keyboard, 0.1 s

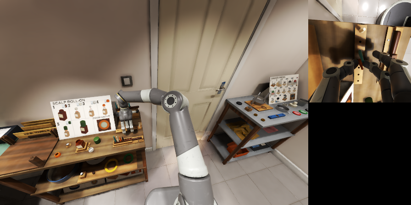R -214 674 556, 2 100 -9, 21 -9 -97, 9, tips 0 -15 176, 30 46 183, 0 17 178, -30 52 184. Base. Camera 721, 0 61 79, 100 0 0

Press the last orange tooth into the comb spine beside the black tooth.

> r13 x2
